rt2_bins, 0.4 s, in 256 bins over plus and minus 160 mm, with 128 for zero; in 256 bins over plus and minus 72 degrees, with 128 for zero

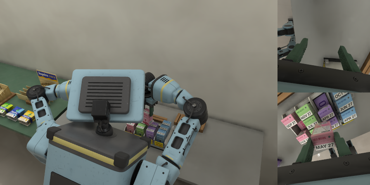R 491 -17 211, 0 0 -100, -26 -97 0, 46. L 417 259 128, 1 0 -100, 99 -12 1, 72. Base. Camera -403 -454 1104, 70 38 -61, 44 -90 -5

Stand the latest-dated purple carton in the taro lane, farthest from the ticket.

0 144 194 124 128 128 153 155 109 201 122 128 128 190 87 128 128 128
